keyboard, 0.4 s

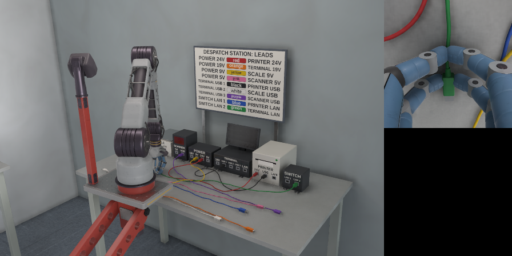R -219 847 1860, 0 100 0, -68 0 -73, 0, tips 18 -5 144, 18 5 144, -18 12 146, -18 -12 146. Base. Camera 1661, -1 31 95, 100 4 0

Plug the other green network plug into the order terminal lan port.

> d11 r45 s4 e2
